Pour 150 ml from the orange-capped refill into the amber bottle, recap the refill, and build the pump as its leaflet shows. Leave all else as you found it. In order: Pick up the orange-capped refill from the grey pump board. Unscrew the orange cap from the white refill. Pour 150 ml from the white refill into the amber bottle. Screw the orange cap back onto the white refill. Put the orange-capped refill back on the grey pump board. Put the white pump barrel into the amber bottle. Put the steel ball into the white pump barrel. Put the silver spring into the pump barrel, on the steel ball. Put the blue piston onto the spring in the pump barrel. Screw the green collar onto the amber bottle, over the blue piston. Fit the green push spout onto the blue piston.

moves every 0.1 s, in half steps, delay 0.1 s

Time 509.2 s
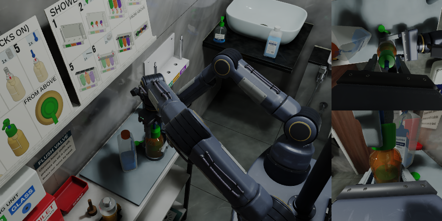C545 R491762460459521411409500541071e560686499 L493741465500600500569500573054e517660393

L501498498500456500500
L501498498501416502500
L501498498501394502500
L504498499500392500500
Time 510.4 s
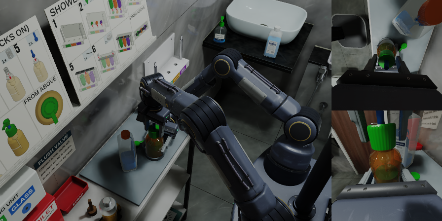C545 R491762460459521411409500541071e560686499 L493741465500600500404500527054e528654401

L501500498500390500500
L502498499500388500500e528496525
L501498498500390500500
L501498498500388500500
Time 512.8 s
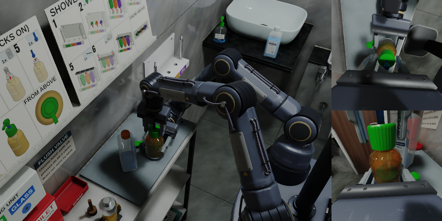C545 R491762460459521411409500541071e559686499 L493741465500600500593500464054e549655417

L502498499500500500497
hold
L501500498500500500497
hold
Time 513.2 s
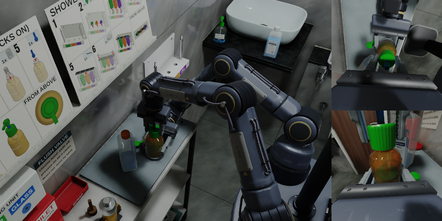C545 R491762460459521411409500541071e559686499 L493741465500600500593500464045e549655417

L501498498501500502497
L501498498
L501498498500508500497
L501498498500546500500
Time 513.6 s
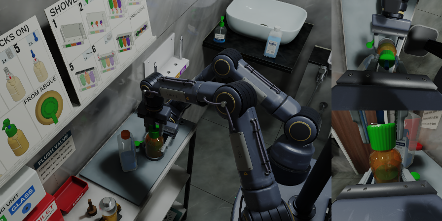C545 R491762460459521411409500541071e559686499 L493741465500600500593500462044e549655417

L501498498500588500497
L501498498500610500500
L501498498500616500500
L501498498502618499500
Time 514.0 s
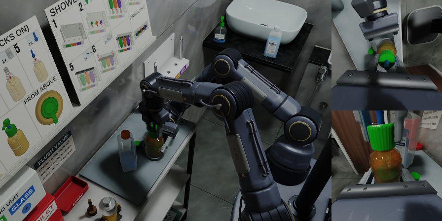C545 R491762460459521411409500542071e560686500 L493741465500600500556500417044e544653413

L501498498502614499500
L501498498500616500500
L502498499500616500500
L502498499500616500500
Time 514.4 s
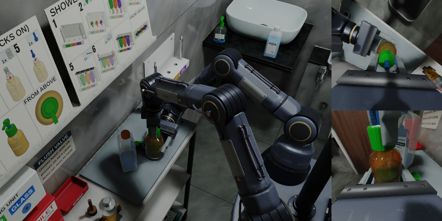C545 R491762460459521411409500542071e560686500 L493741465500600500479500402044e539652408

L501498498502616499500
L501498498502614499500
L501498498499614498500e475506487
L502498499499618498500
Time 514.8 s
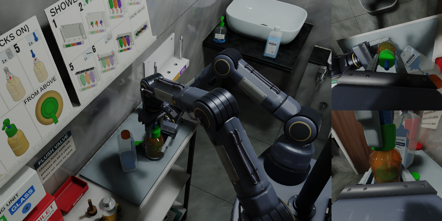C545 R491762460459521411409500542071e560686499 L493741465500600500414500449044e533653404

L502498499500616500500
L501498498500616500500
L501498498500616500500
L501498498499614498500
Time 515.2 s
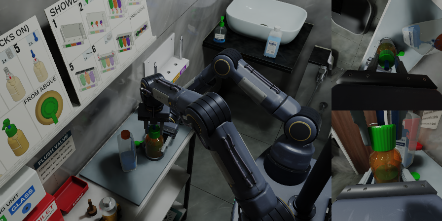C545 R491762460459520411409500542071e559686500 L493742465500600500404500527044e528654400

L501498498499618498500
L501498498500614500500
L503498497500616500500
L501498498500616500500
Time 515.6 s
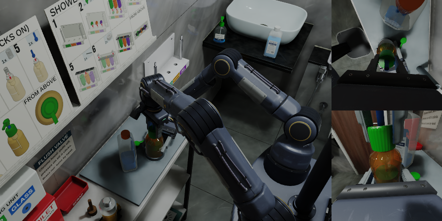C545 R491762460459520411409500541071e559686500 L493742465500600500463500593044e523656397

L501498498500612500500
L501498498500588500500
L501498498500562500500
L501498498500546500500
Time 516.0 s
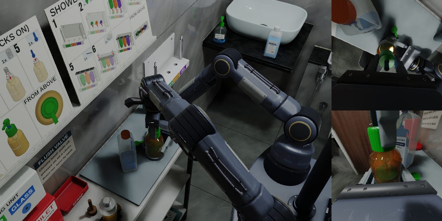C545 R491762460459521411409500542071e559686500 L493742465500600500522500598044e519658394

L501498498500542500500
L502498499500544500500
L502498499498544501500
L502498499498544501500
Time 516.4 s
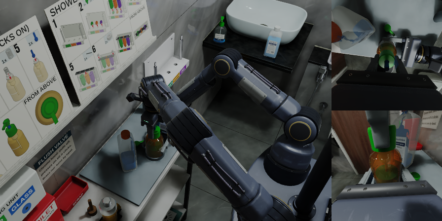C545 R491762460459521411409500542071e559686500 L493742465500600500551500586044e517659394

L501498498500542500500
L501498498500542500500
L501498498500542500500
L501498498500544500500
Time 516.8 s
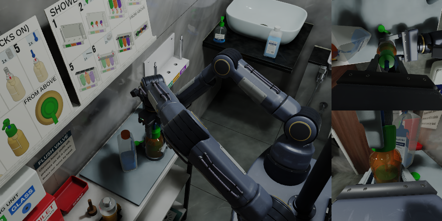C545 R491762460459521411409500542071e560686500 L493742465500600500573500568044e515661393

R502498499500500500500 L502498499500490500500
hold
hold
hold
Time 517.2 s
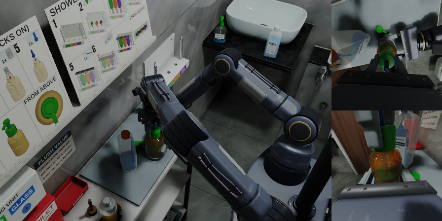C545 R491762460459521411409500542071e560686500 L493742465500600500574500567044e515661393

R499498498500500500497
R499498498500502500515 L501498498500498500511
L501498498500498500500
hold
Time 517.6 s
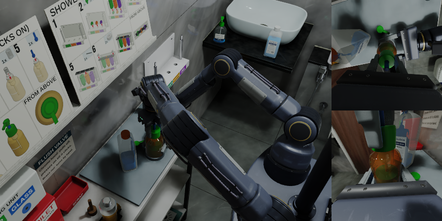C545 R491762460460521411409500541073e559686499 L493742465500600500574500567044e515660393

hold
R504498501502500499500 L501494498
R508494512508500498500 L501476498
R514488527513500494500 L502456499
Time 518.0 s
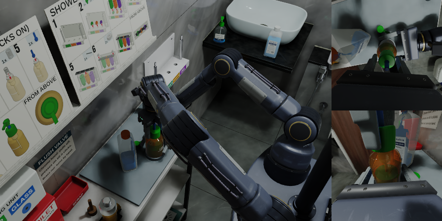C545 R491761461459523412409500542086e560684499 L493740465500600500573500568055e516660393

R520482540520500492500 L504440499
R524480551526500490500 L501434498502500499500
R525480555528500487500 L499438490504498499500
R518484559526502488497 L495452483506492500500
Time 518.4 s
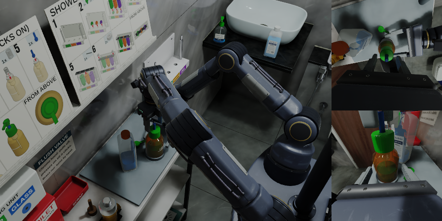C545 R496758471461539417409500542086e564675498 L493728464500600501573499569055e518656390

R496492570520512490500 L489474472515484502500
R469498570513522494500 L487490464523476501500
R435504541507526496497 L485502457527472500500
R416506500503522497500 L483504457527472500500
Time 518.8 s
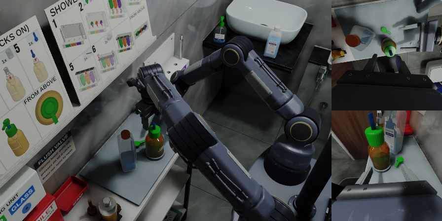C545 R492757483456549425414500551080e565673497 L490725459499599513564491576055e519651377

R420504464504514499497 L482506455527472500500
R438502448502510499500e468508464 L482504453527472500500
R465500452502506499497 L482504453527472500500
R480506460502504499500 L480504454527472500500
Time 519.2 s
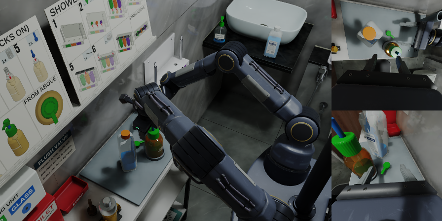C545 R477758477449552431419500559074e559675491 L486726449494594533546473585055e522646363

R493500477501502502497 L480504454527472500500
L482502453527472500500
R502500493500500500497 L482502453527474500500
R502500493500500500500 L480502454527472500500
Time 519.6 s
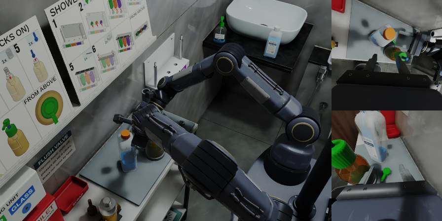C545 R476758475448552432420500560067e559675490 L482727441487587547531459586055e528643351

R503500495500500500497 L480502456527472500500
L480502456527474500500
R503498497500500500497 L482502455525474501500
L483502459523478501500
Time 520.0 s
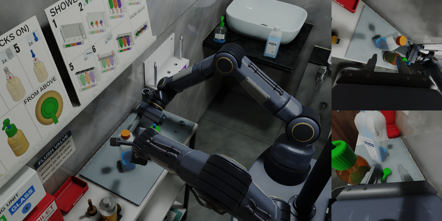C545 R476758474449552432420500560061e559675490 L478728432477577559515443581055e532643341

R503498497500500500497 L489502470517484501500
R502498499 L492502481511490501500
R502498499500500500497
L501498498500498500500
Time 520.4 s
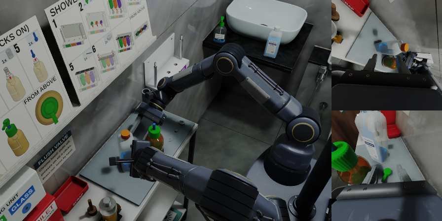C545 R476758474449552431420500560055e559675490 L475728427469570564507434575055e533644337

R502500499501500502497
hold
R502498501500500500497
hold
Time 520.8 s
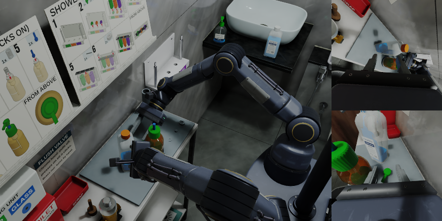C545 R476758474449552432420500560049e559675490 L475728426469571564506435575055e533644337

R502498499500500500497
hold
hold
R502500501 L505498503
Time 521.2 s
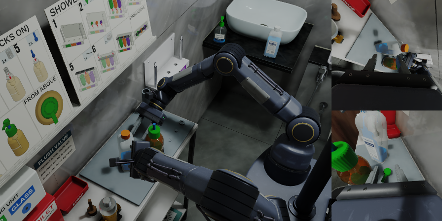C545 R476758474449552432420500560046e559675490 L475728426469571564506435575055e533644337

hold
hold
L502498499
R504498499
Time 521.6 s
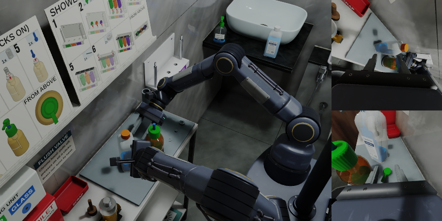C545 R476758474449552432420500560046e559675490 L476728427469571564506435575055e533643337

hold
R501508498
R496522493500498500500
R495530489
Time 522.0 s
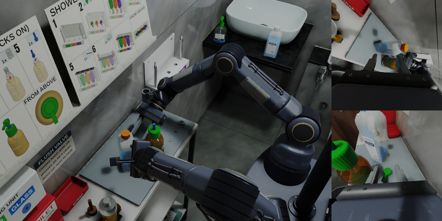C545 R476760474449552431420500560046e558676490 L476728427469571564506435575055e533643337

R495530489
R498526492499498502500
R499520496
R501512498500500500500
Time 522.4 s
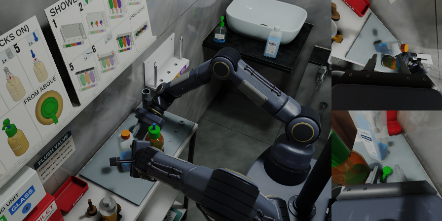C545 R475766472450551430419500558046e556681491 L475728427469571564506435575055e533643337

hold
hold
R501498502500500500460
R501498502500500500460
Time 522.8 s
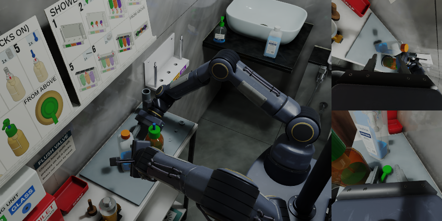C545 R474767472450551431419500559046e555681491 L475728427469571564506435575055e533643337

R502498501500500500460
hold
hold
R502500499500500500464
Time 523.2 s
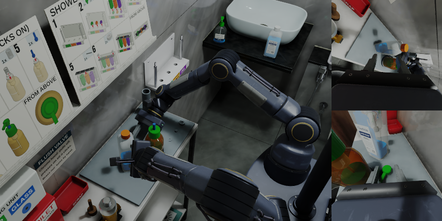C545 R474767472450551430419500559029e555681491 L475728427469571564506435575055e533643337

hold
hold
hold
hold
